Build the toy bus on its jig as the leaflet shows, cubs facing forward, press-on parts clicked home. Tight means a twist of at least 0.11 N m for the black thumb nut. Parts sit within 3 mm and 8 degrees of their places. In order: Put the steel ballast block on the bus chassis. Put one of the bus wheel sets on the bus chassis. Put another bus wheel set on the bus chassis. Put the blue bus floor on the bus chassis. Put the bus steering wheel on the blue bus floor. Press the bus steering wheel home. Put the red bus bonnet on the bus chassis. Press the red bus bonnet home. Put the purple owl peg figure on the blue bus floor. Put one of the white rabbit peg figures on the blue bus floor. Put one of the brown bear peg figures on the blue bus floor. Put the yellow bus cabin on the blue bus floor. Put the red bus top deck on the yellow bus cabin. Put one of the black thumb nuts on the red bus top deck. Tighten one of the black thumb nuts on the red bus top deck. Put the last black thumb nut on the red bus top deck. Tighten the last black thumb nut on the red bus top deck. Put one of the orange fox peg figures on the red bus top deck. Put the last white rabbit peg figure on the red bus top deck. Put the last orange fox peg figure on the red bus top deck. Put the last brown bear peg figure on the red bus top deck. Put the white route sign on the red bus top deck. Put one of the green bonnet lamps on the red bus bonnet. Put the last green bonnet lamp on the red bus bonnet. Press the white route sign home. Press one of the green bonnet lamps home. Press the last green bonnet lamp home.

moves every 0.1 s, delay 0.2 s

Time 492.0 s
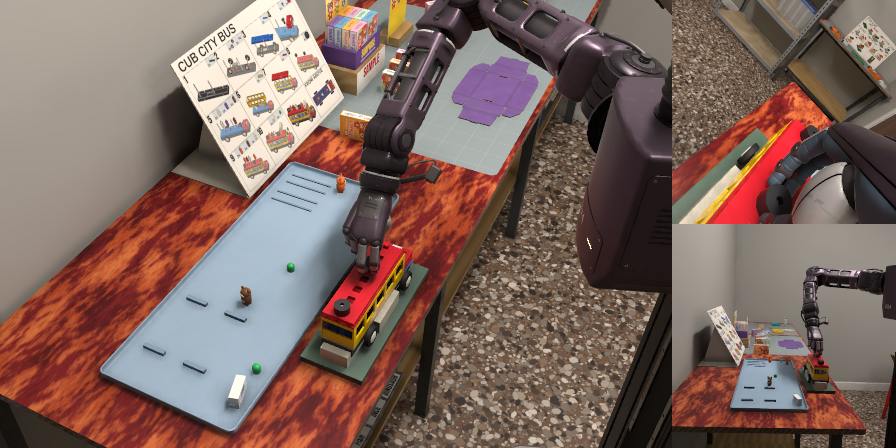C541 R516719473499600500461500408019t512523604i520554605m505555605r491535547l482535543e555634536

R501500499500514500500
R501500499500518500500
R501500499500523500500
R500501499500529500500e526545511
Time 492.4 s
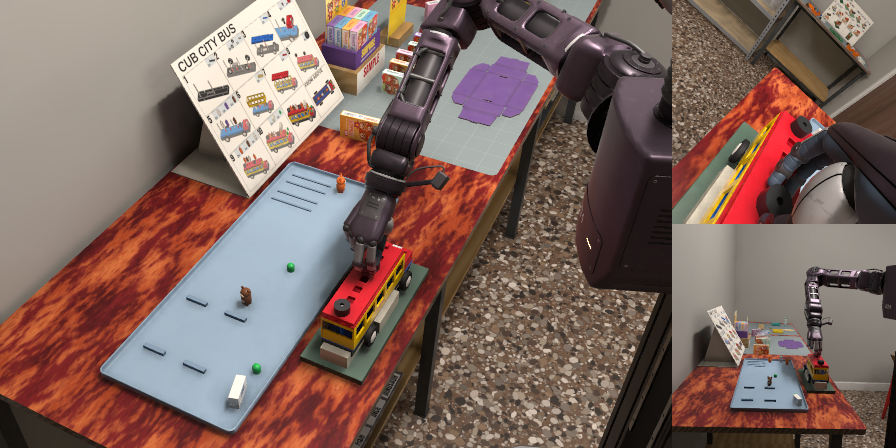C541 R516719473500600500444500417019t512523604i520554605m505555605r491535547l482535543e559638539

R500501499500536500500
R500500500500541500500t504512497i499495499m500495498r500501500
R500500499500544500500
R500500499500544500500e486518489
